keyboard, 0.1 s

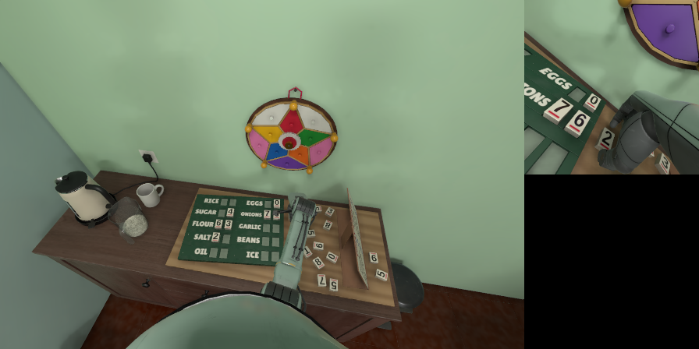R 137 923 576, 0 100 0, 9 0 100, 30, tips 19 22 148, 20 90 150, 8 53 89, -13 48 80. Base. Head -16 49. Camera 968, 0 75 66, 100 0 0

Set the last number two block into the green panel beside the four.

> f3 x1
